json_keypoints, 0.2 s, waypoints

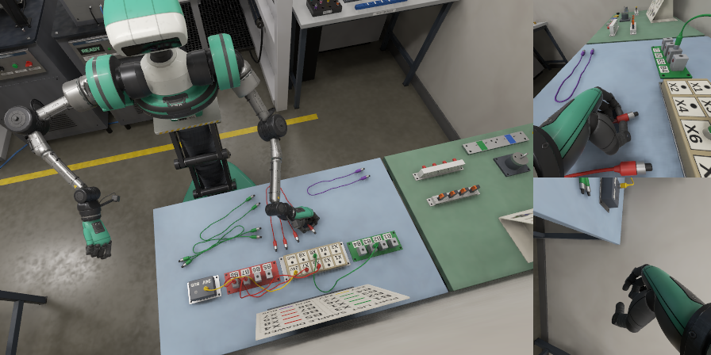R 502 -398 1007, 44 -58 -68, 80 60 1, 14, tips 17 27 107, 17 67 108, 7 43 75, -10 40 66, -22 39 59. L 556 406 846, 46 19 -87, 38 -92 -1, 2, tips 18 -34 106, 19 -58 108, 6 -44 65, -10 -40 58, -21 -40 53. Base. Camera 887 168 2021, -46 9 -88, 24 97 -3
{"right": {"points": [448.8, -328.5, 1088.9, 488.6, -408.5, 1007.1, 515.6, -388.1, 1007.3], "thumb": [16.9, 26.6, 106.7], "index": [17.5, 67.3, 107.8], "middle": [6.5, 43.5, 74.5], "ring": [-10.0, 40.1, 65.9], "little": [-21.6, 39.4, 59.3]}, "left": {"points": [500.7, 383.1, 950.5, 559.9, 396.3, 846.3, 551.5, 416.7, 846.4], "thumb": [18.0, -33.7, 105.9], "index": [18.6, -57.7, 107.8], "middle": [6.4, -43.8, 65.2], "ring": [-9.5, -40.2, 58.1], "little": [-21.1, -39.8, 52.7]}, "base": [0.0, 0.0, 0.000]}

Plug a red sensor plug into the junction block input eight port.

{"right": {"points": [449.1, -328.5, 1088.8, 488.8, -408.5, 1007.0, 516.0, -388.0, 1007.2], "thumb": [16.9, 26.5, 106.7], "index": [17.4, 67.2, 107.8], "middle": [6.5, 43.5, 73.8], "ring": [-10.0, 40.1, 66.1], "little": [-21.4, 39.4, 59.3]}, "left": {"points": [501.7, 383.8, 950.7, 560.6, 397.6, 846.6, 552.8, 416.5, 846.6], "thumb": [19.0, -45.2, 100.4], "index": [20.6, -45.3, 101.4], "middle": [6.4, -44.3, 63.1], "ring": [-10.1, -41.0, 56.9], "little": [-21.0, -40.2, 51.6]}}
